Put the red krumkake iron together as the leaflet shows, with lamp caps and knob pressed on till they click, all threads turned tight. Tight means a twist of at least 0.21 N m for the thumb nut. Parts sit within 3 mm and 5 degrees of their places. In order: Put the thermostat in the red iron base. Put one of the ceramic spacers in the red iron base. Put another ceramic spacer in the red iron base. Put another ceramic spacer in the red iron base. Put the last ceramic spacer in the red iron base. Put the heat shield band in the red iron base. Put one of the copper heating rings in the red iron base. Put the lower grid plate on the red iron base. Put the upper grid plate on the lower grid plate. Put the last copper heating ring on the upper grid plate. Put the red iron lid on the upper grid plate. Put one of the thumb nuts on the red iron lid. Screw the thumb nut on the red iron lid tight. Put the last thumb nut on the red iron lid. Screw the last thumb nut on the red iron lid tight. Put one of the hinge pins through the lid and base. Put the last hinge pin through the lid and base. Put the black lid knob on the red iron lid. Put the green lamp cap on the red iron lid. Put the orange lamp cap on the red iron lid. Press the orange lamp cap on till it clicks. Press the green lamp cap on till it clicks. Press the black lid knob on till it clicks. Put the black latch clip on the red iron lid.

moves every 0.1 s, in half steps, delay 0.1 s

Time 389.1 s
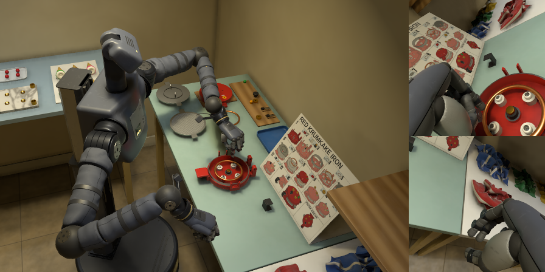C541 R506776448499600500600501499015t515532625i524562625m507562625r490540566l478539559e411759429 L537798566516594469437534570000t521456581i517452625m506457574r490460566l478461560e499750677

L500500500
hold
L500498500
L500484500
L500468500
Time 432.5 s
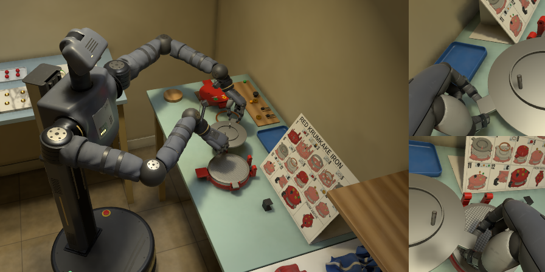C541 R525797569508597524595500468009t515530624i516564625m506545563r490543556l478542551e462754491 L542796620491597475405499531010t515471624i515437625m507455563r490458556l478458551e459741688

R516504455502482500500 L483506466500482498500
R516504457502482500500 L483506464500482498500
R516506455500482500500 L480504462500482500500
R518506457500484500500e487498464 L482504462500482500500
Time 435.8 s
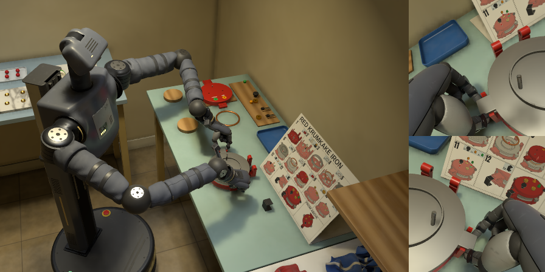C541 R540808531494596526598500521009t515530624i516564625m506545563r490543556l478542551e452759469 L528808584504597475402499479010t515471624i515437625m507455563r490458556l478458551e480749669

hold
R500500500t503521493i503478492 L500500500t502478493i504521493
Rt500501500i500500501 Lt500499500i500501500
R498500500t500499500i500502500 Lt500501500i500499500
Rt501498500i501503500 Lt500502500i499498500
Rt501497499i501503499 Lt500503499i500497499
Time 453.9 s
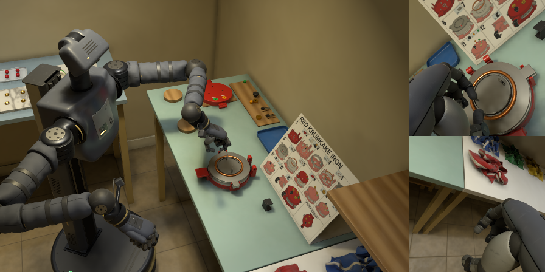C541 R460776440500600500599500487023t515520624i515574626m506543574r490540566l479539560e358738431 L520786555500600495403499477007t517469607i518437608m507457574r490460566l479461559e497740633

hold
hold
hold
hold
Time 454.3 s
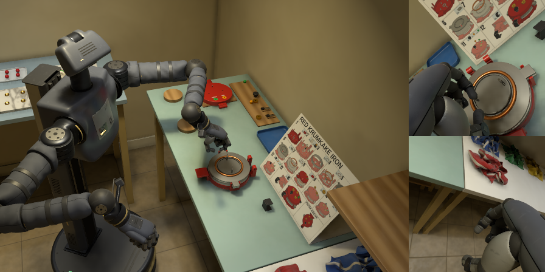C541 R460776440500600500599500487023t515520624i515574626m506543574r490540566l479539560e358738431 L520786555500600495403499477007t517469607i518437608m507457574r490460566l479461559e497740633

hold
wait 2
B495500507
B484500523
R498498504 L498498504 B471499542
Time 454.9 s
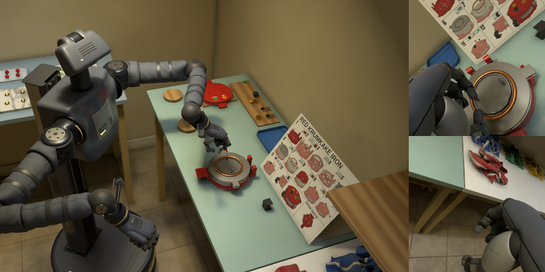C541 R461777441500600500599500488023t515520624i515574626m506543574r490540566l479539560e358738431 L520786557500600495403499476007t517469607i518437608m507457574r490460566l479461559e492740637

L493496508 B462498556
R493494508 B456497563
L495498504 B455497563
R502502499 B459498557
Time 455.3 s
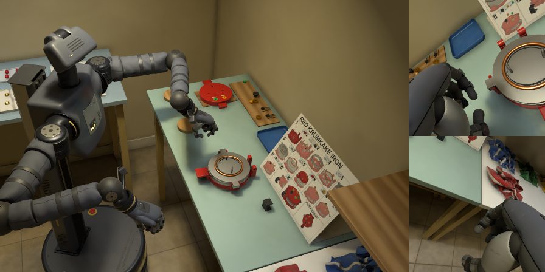C541 R465776461500600499600500505023t515520624i515574626m506543574r490540566l479539560e367739433 L503786585501600495408499460007t517469607i518437608m507457574r490460566l479461559e461740660

B468499544
R503502495 B479499529
L505502496 B491500513
R503504497 L507504496 B499500507
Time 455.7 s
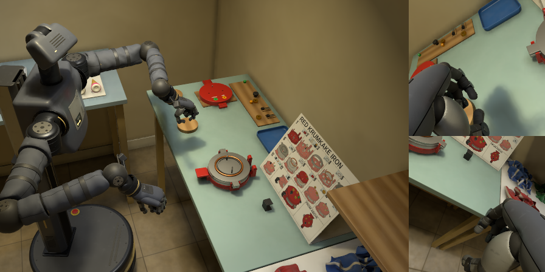C541 R464776473500600499599500517023t515520624i515574626m506543574r490540566l479539560e370739434 L488785601502600495414500450007t517469607i518437608m507457574r490460566l479461559e443740669

R503504497 B502500511
B501500522
R500498502 B500500532
R499496504 B500500541
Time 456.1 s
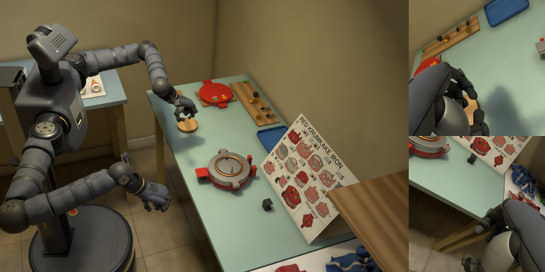C541 R470777478500600500598500522023t515520624i515574626m506543574r490540566l479539560e378738436 L487786607502600496416499446007t517469607i518437608m507457574r490460566l479461559e437740674

L499498504 B500500548
R502500502 B500500554
L500500502 B500500561
B500500567
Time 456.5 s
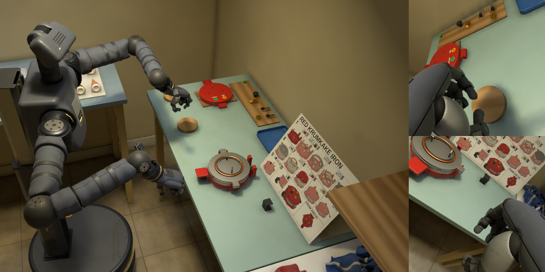C541 R481776494500600500594500534023t515520624i515574626m506543574r490540566l479539560e393738439 L482786624503600496424499436007t517469607i518437608m507457574r490460566l479461559e425740683

R498498504 B500500572
B500500575
R500500502 B500500579
B500500582
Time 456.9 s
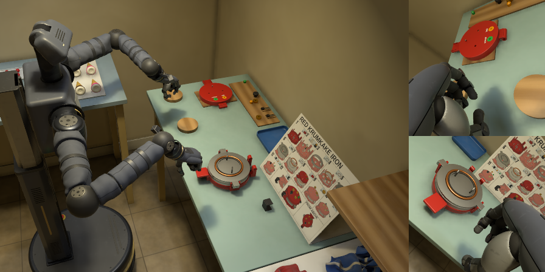C541 R496776527500600500583500555023t515520624i515574626m506543574r490540566l479539560e428739455 L465786654504600496441499419007t517469607i518437608m507457574r490460566l479461559e393740698

B500500583
L498500501 B500500583
L497500501500498500500 B500500583
B500500582
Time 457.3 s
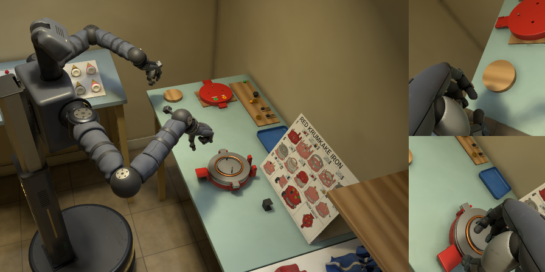C541 R502776559500600500570500572023t515520624i515574626m506543574r490540566l479539560e449739471 L445786676504600497460499408007t517469607i518437608m507457574r490460566l479461559e369740704

L501500498500500500500 B500500579
B500500575
B500500571
B500500566
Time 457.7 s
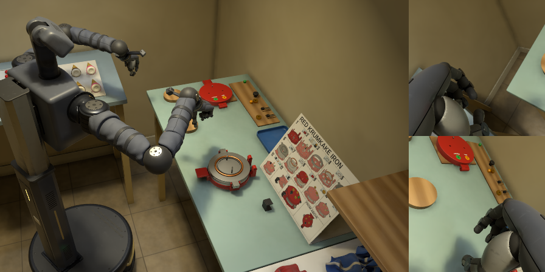C541 R501776595500600500551500586023t515520624i515574626m506543574r490540566l479539560e470739497 L418786695505600498483499401007t517469607i518437608m507457574r490460566l479461559e338740704

B500500559
B500500552
R500500497 L501498499 B500500545
B500500538
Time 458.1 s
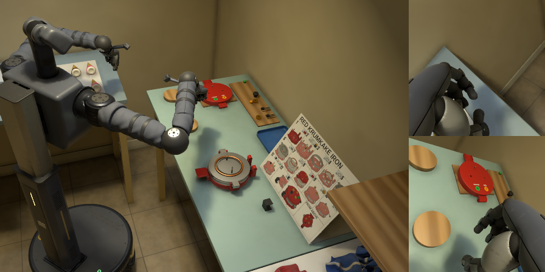C541 R495776622500600500534500594023t515520624i515574626m506543574r490540566l479539560e482739519 L395786705505600499501499400007t517469607i518437608m507457574r490460566l479461559e314740699

B500500530
R502500499 B500500521
L502500499 B500500512
R502500496 B501500502
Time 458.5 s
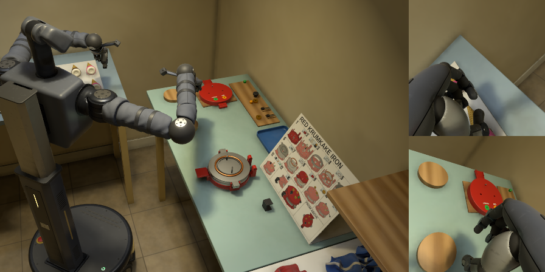C541 R490776635500600500525500597023t515520624i515574626m506543574r490540566l479539560e486739532 L383786708505600500511499401007t517469607i518437608m507457574r490460566l479461559e303740695

B504500492
B510500480
B516500468
R504502502 L505502503 B522499457
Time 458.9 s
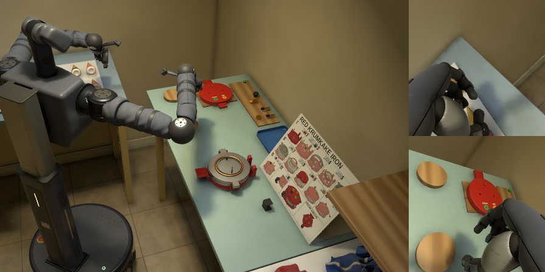C541 R492776632501600500528500596023t515520624i515574626m506543574r490540566l479539560e486738529 L388785709505600500508499400007t517469607i518437608m507457574r490460566l479461559e310740700

L507502502 B527499448
L504500499500502500500 B532498441
R501500499 L501500499 B535498434
R501500499 B538497428
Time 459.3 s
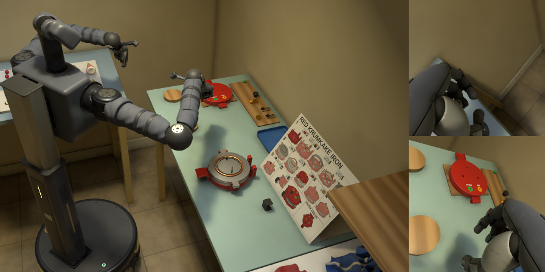C541 R504776622500600500541500591023t515520624i515574626m506543574r490540566l479539560e484738521 L411785713505600499494499400007t517469607i518437608m507457574r490460566l479461559e330740713

L503500500 B540497424
B542497422
B542497422
B542497423
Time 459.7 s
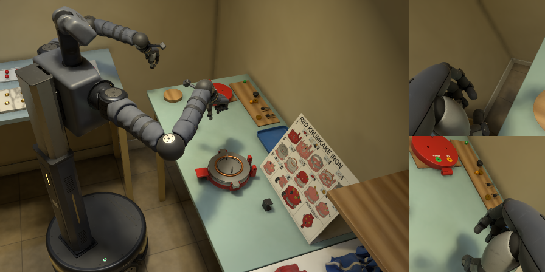C541 R520776601500600500560500580023t515520624i515574626m506543574r490540566l479539560e477738508 L450786711505600498471499404007t517469607i518437608m507457574r490460566l479461559e371740729

B540497425
B537497430
B534498436
B530498445
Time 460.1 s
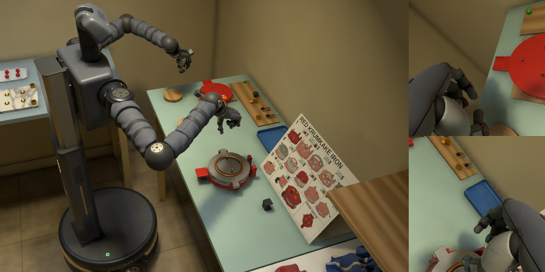C541 R531776578500600500577500564023t515520624i515574626m506543574r490540566l479539560e467738496 L488786700504600497450499413007t517469607i518437608m507457574r490460566l479461559e414740736

B526498452
B520499462
R498498502 L496498501 B515499474
B509499484
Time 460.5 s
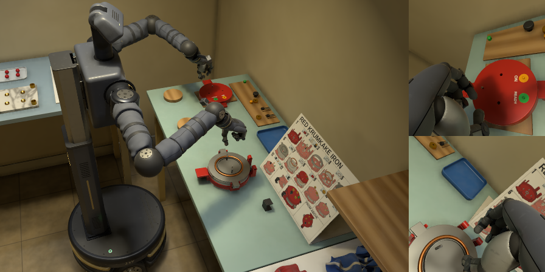C541 R536776560500600500586500551023t515520624i515574626m506543574r490540566l479539560e460738490 L512786688503600496437499422007t517469607i518437608m507457574r490460566l479461559e446740735

R498498504 L496498504
hold
hold
L498500500
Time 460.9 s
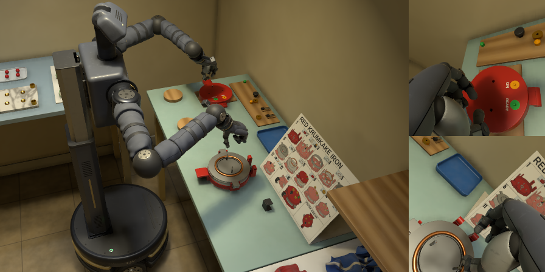C541 R536776559500600500587500550023t515520624i515574626m506543574r490540566l479539560e460738489 L514786687503600496436499423007t517469607i518437608m507457574r490460566l479461559e448740735

hold
hold
hold
hold
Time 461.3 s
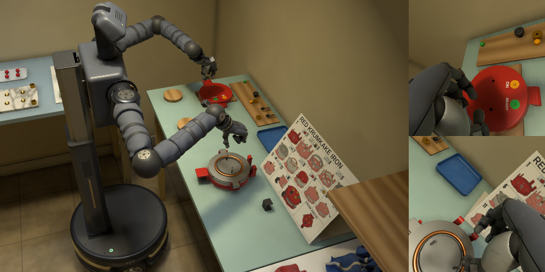C541 R536776558500600500587500550023t515520624i515574626m506543574r490540566l479539560e460738489 L514786687504600496436499423007t517469607i518437608m507457574r490460566l479461559e448740735

R494504519502506500500t500494500i500505500 L504502504500508500500t499506500i499494500 B500500500
R490508541504512500500t500491500i500509500 L509506511500516500500t499514501i498486500
R485514567506518499500i500508500 L512512519500524500500t497517505i497482505
R481516583506522499500 L516514524498530500500t497514505
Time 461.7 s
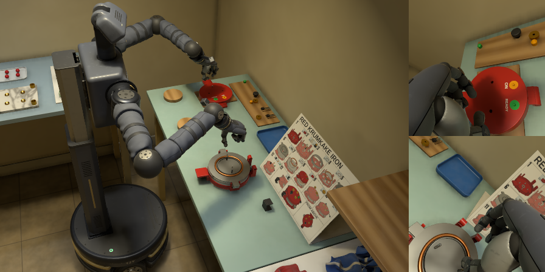C541 R535777562500600501589500546029t515516624i515578626m506543574r490540566l479539560e461739490 L515786687503600496431499427015t517474607i517431608m507457574r490460566l479461559e447741736

R478520592508526499500 L517516526498534500500t498508504i499493504
R478520596508528499500 L519516526498534498500
R478522598508528499500 L522516524498536498500
R478522598510528501500 L522514524498536500500t501501500
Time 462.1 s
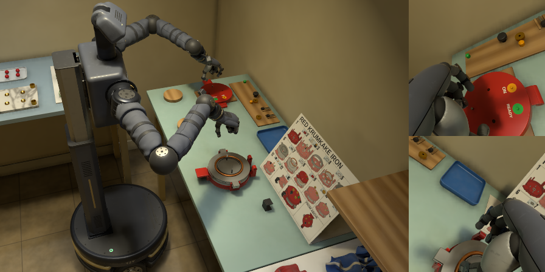C541 R531781582502600506596496529036t515512624i515582626m506543574r490540566l479539560e475741497 L519789693502600494416499445036t514488612i515418613m507457574r490460566l479461559e440743741

R478520598510528501500e592516580 L519516526498536500500t501500500
R478520596508528499500 L519516526498536500500e474504515
R478520596508528499500 L517516526498536500500e479502512
R476522598510528499500 L519514526498536498500e485500509
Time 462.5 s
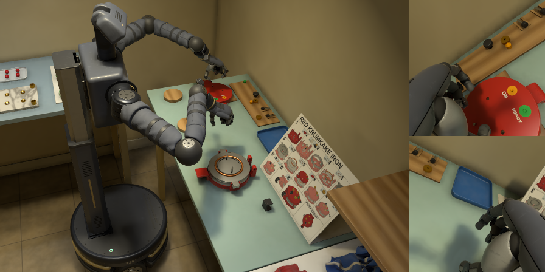C541 R526786603504599512600495508036t515512624i515582626m506543574r490540566l479539560e495745514 L523793698500600493405498470036t515489612i515418613m507457574r490460566l479461559e435745744

R476522598510528499500 L520516524498536498500
R478522598508528501500 L519516526498536500500
R478520598508528501500 L519516526498536500500
R474522598508528499500e531504628 L520516524500536498500
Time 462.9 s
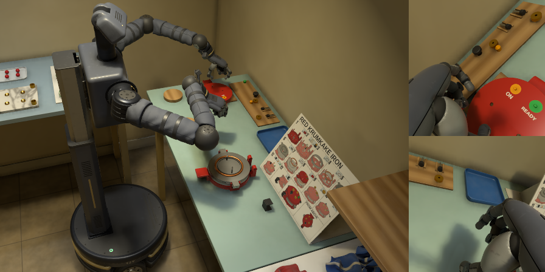C541 R521791627508598518599495485036t515512624i515582626m506543574r490540566l479539560e511753547 L528797704498600491400498500036t515488612i515418613m507457574r490460566l479461559e433746745

R474520598508526499500e523470627 L520516524500536498500
R476520598508526499500e513456628 L520514524498536500500
R478520596510528499500e501462625 L519516526498536500500
R478520596510528499500e487490621 L520516524500536498500
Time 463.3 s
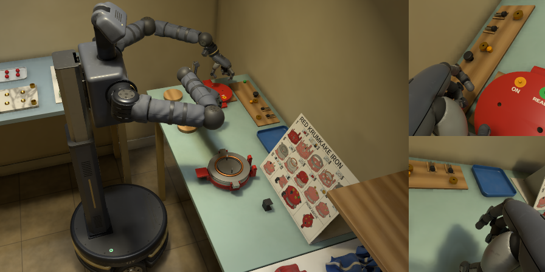C541 R516795645512597521594495467036t515512624i515582626m506543574r490540566l479539560e514748568 L532800709496600491403499523036t515488612i515418613m507457574r490460566l479461559e434748744

R476520596510528499500e476512618 L520516524500536498500
R476520596510526499500 L520514524500536500500
R477520588508524501500 L518514522500534500500
R480518580508522501500 L516514520498530498500
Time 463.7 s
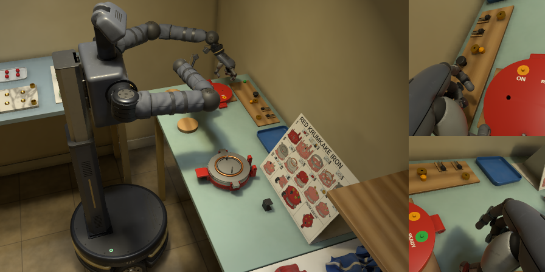C541 R512799666518595525585497448036t515512624i515582626m506543574r490540566l479539560e510749594 L536803714494599491412499548036t515488612i515418613m507457574r490460566l479461559e440752740

R486514561506518499500 L512510515500524498500
R490508541504512498500 L507506511500516500500
R494502517 L504502504500508500500
R498500504
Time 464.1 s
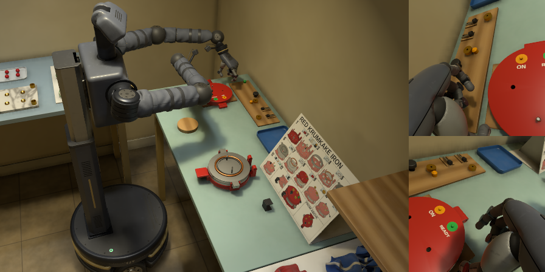C541 R509803681522594526577500436036t515512624i515582626m506543574r490540566l479539560e502754609 L539805718493599491422500563036t515488612i515418613m507457574r490460566l479461559e447754734

hold
hold
R502518500 L498518498
R502538500e498514498 L498538498502500500500
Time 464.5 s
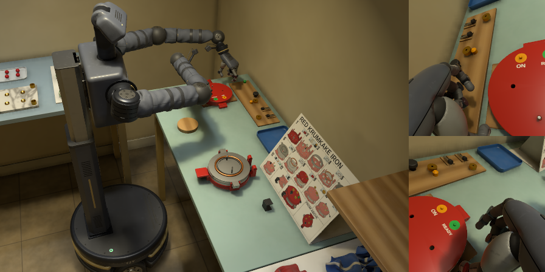C541 R509803681522594526577500437036t515512624i515582626m506543574r490540566l479539560e502754609 L539806718493599492423500564036t515488612i515418613m507457574r490460566l479461559e447754734

R500548498 L498548498
R500546500 L498546498
R502536502502500500500e492536497 L496536496
R504524504e492530499 L495524493
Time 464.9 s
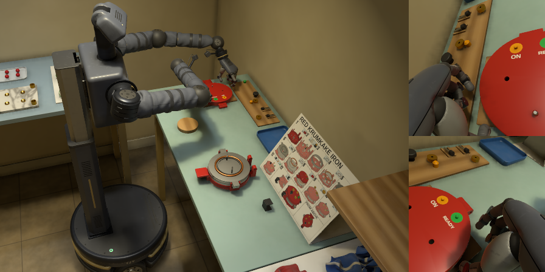C541 R509813681522594526577500437036t515512624i515582626m506543574r490540566l479539560e500760609 L538816717493599492423500564036t515488612i515418613m507457574r490460566l479461559e447760733

R507514507e494514503 L493512489
R511504513e493504509 L489504487
R511500513 L487500487
R511498513 L488500485
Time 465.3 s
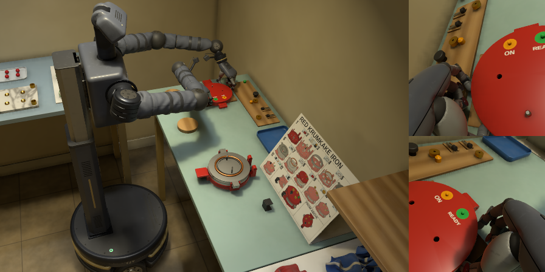C541 R510815683521594527577500437036t514512624i514583626m506543574r490540566l479539560e499762610 L537818716494600493423500563036t513488612i515417613m507457574r490460566l479461559e445760734

R511498511i502499500 L490502483
Rt505499501i503498500 Lt504501500i501502500
Rt507499501i504497500 Lt505501500i501503500
Rt508500501 Lt506501500
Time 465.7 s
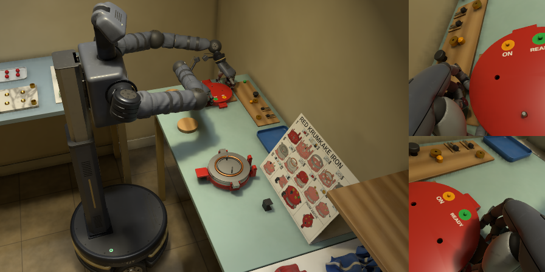C541 R511815683521594526577500436038t510511624i513584625m506543574r490540566l479539560e499762610 L536818716494600493421500562037t511488612i514416613m507457574r490460566l479461559e444760735

R507498509t509500501 Lt507501500i502504500
Rt510501501i505497501 Lt508501501
R507496509 L494500483t509501500
R507480509t508500500i504496501 L494484483i502504499
R509462509t506505500i503491500m500500499r500500499l500500499 L494466483t509500500
R509444509t505512499i503485499m500500497r500500497l500500497 L494450483t510500500i502504500e497474510
R507436507t506518498i504480498l501500497 L492442481i502504500e497466512
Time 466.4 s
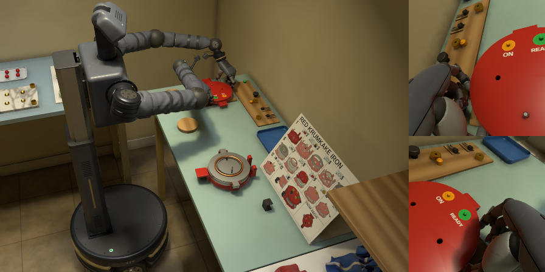C541 R511812684521594526577500436037t510511624i513583625m506543574r490540566l479539560e499761610 L536814716494600493422500562038t512489612i514417613m507457574r490460566l479461559e444759736

R505442509t506515499i503483499m500500497r500500497 L492448481t510499499
R505458509t506510500i503487500m500500497r500500497l501501498 L494462481
R507476511502498498500t507507500i503490500m500500497l501500498 L494480481
Rt507504500i503492500m500500497r500500497l500500498 Lt510498499i503504500
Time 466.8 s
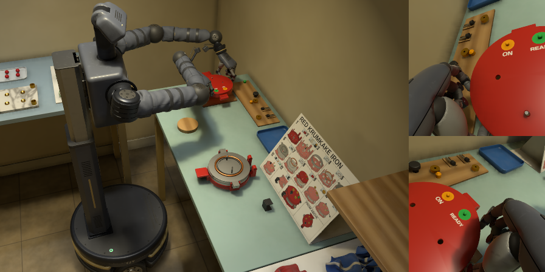C541 R511801683521594526577500436035t508514624i512584625m506543570r490540561l479540556e501755611 L536803716494600493422500562037t514490613i514418613m507457574r490460566l479461559e443753737

Rt507503501i503493500m500500497r500501498l500500498
Rt507502501i503493500m500501498
Rl500501500
Rt508504500i503491500r499501501 Lt509498498i503504499 B500500499
Rt508506500i503489500r499501500l500501500 B500500497
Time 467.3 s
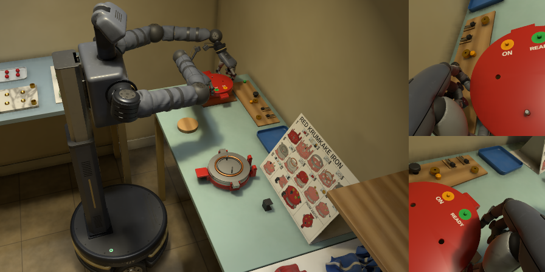C541 R511801683521594525577500436036t507514624i512585625m506544567r490541559l479540554e500755611 L536803716494600493422500562037t515490613i514417613m507457574r490460566l479461559e443753737

Ri503488500m500500499r500501499l500500499 B500500495
Ri503489500m500500498r500501498l500500498 Lt510497498 B500500493
Rt507504500i503490500 B500500492
Li504505500 B500500490
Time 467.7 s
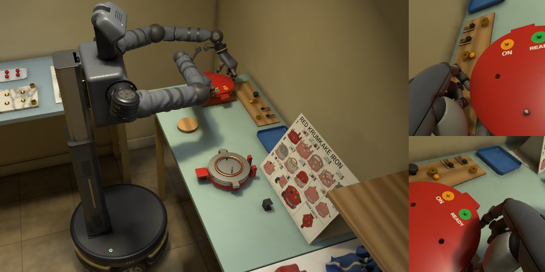C541 R512801682521594525576500435036t508514624i512585625m506544565r490542558l478541553e500755609 L538803714494600493423500564037t515489612i514417613m507457574r490460566l479461559e445753737

Rt508503500i503491500m500500501l501500500 Lt509497499i504506500 B500500488
Rt508502501i503492500r500499501l501500501 B500500487
Rm500500502r500499502 Lt508497499 B500500486
Rt508501501m500500502l500500502 B500500485
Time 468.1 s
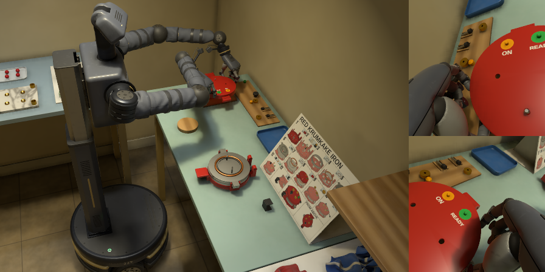C541 R514801678522594524573500432036t507514623i512586625m506544565r490542558l479541553e500755606 L541803709494600493425500566037t515489612i515417613m507457574r490460566l479461559e449753735

Ri503493501m500500502r500500502 Li504506500 B500500484
Rl500499502 Lt507497499 B500500483
Rt508503501i503492501 B500500482
Rt508506500i503488500l501500500 B500500482
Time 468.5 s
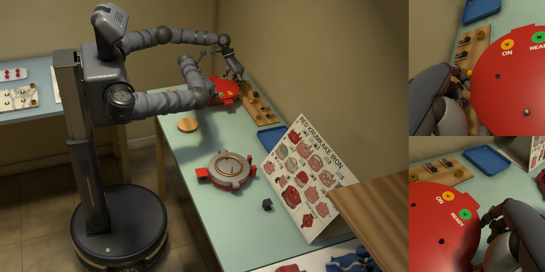C541 R517801672523594523570500429036t507514624i512586625m506544568r490542560l478540555e500755601 L545803702494600493428500569037t515489613i515417613m507457574r490460566l479461559e454753733

Rt508511500i504484499m500500498r500500498l500501498 Li504507500 B500500483
Rt508513499i504481498m500500497l501501498 Lt506496499 B500500483
Rt508512499i504483499r500501497l500501498 B500500483
Rt508508500i503487500m500500497r500501497l500501498 B500500483
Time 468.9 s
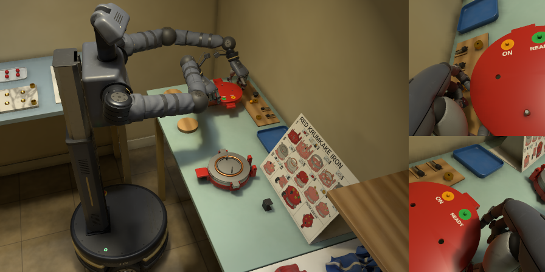C541 R520801666525594522566500425035t508514624i513584625m506544566r490542559l478541554e499755596 L550803694493600494432500573037t514489613i515417613m507457574r490460566l479461559e461753729

Rt508505500i503490500m500501498 B500500484
Rt508503500i503491500m500500499 B500500485
Rt508502500i503493500m500500502r500500501l501499501 Lt506496498 B500500487
Rt508501501m500499503r500499502l501499502 B500500488
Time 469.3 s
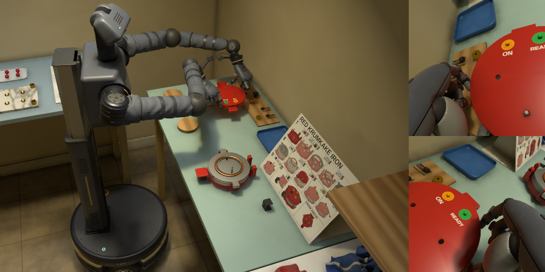C541 R523801659526594520562500422036t508514623i512585625m506545564r490542557l478542552e498755590 L554803686493600494435500576037t514489613i515417614m507457574r490460566l479461559e467753725

Rt507501501i503494500m500499504r500499503l501499503 B500500489
Ri503495500m500499504r500499503l500499503 Lt506496499 B500500491
Ri503494501r500499503 Li505507499 B500500493
Rt507503501i503492501 Lt506496499 B500500494
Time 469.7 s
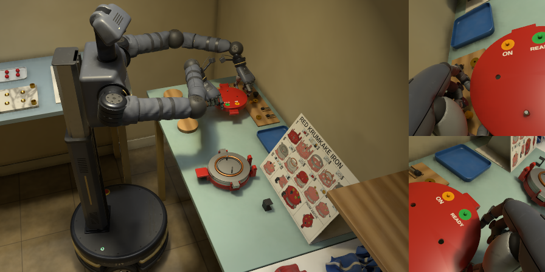C541 R524801655526594520560500420036t508513624i512585625m506543568r490541560l479540555e497755587 L556803681493600494438500578036t514489612i515417614m507457574r490460566l479461559e470753723

Rt507504500r499500500
Rt507506500i503489500m500501499l500501499 B500500498
Rt508511499i504484499m500500497r500501498l501501498 Lt505496499
Rt508512500i504483499r500501497
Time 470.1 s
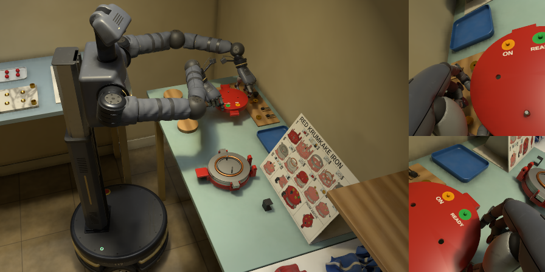C541 R524801654526594519559500419036t508514624i512585625m506543569r490541561l478540555e497755586 L556803680493600494438500579037t514489612i515417614m507457574r490460566l479461559e471753723

Rt507510500i503485499m500500497l501501498
Rt507507500i503489500m500500497r500501497l500500498 Li505508499
Rt507504500i503491500m500501498l500501498
Rt507502500i503493500r500500499l500500499
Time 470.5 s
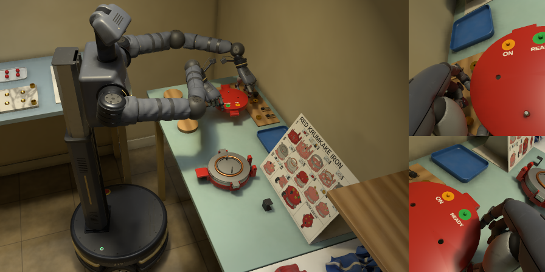C541 R524801654526594519559500419035t508514624i512584625m506544565r490542558l479541553e497755586 L557803680493600494438500579036t513489612i515417614m507457574r490460566l479461559e471753723

Ri503494500m500500502r500500501l500500501
Rt507501501m500500503r500499503l500499502 Lt506496499i504508498
Ri503495500m500500504r500499503l501499503
Rt507501501m500500504r500499503l501499503
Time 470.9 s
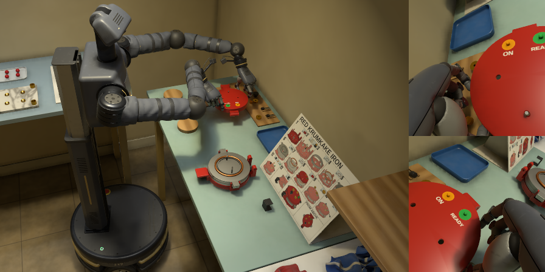C541 R524801654527594519559500419037t508513624i512585625m506544567r490541559l478541554e497755586 L556803680493600494438500579036t514489612i515417613m507457574r490460566l479461559e471753723

Rr500500503
Rr500500502l500499502
Rm500500501
hold
hold
hold
hold
hold
Li504509499
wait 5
R509478507 L490482483
